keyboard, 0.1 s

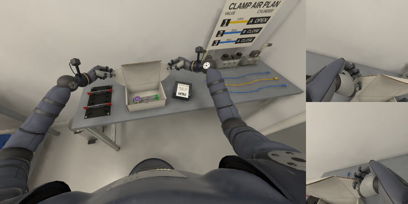R 98 391 544, -88 47 -2, -2 0 100, 0, tips 16 42 122, 23 54 124, 5 55 123, -10 43 56, -22 42 51. L -234 390 482, 83 47 31, 35 0 -94, 7, tips 16 -38 123, 23 -60 125, 6 -59 124, -10 -40 65, -22 -39 58. Camera 1435, 0 81 58, 100 0 0

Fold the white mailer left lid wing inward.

L> d1 x7 thumb 1 -9 -2 index 0 5 -1 middle 0 5 -2 ring 0 0 -1 little 0 0 -2
